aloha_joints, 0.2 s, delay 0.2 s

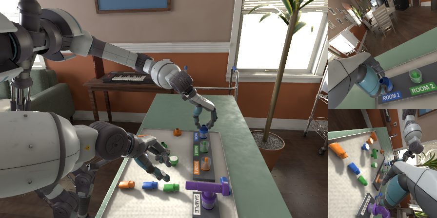R joints 100 73 -104 122 64 -19 -44, 630 -238 148, 64 -1 -77, 1 100 0, 24, tips 21 27 153, 22 89 155, 9 54 93. L joints 80 41 -72 102 31 -77 72, 772 143 100, 0 -1 -100, -98 -19 1, 29, tips 21 -33 153, 30 -82 155, 6 -83 154. Torso joints 485. Base. Camera 702 -713 592, -14 89 -43, 99 14 -3
[1.389, 0.709, -1.258, 1.778, 0.540, -1.348, 1.258, 0.25, 0.021, -0.033, 0.153, 0.030, -0.082, 0.155, 0.006, -0.083, 0.154, 1.746, 1.276, -1.808, 2.134, 1.122, -0.330, -0.772, 0.21, 0.021, 0.027, 0.153, 0.022, 0.089, 0.155, 0.009, 0.054, 0.093, 0.485, 0.000, 0.000, 0.000]

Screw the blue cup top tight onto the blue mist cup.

[1.375, 0.537, -1.205, 1.664, 0.445, -1.806, 1.743, 0.25, 0.021, -0.033, 0.153, 0.030, -0.082, 0.155, 0.005, -0.083, 0.154, 1.749, 1.277, -1.807, 2.135, 1.125, -0.331, -0.774, 0.21, 0.021, 0.027, 0.153, 0.022, 0.088, 0.155, 0.009, 0.054, 0.092, 0.485, 0.000, 0.000, 0.000]
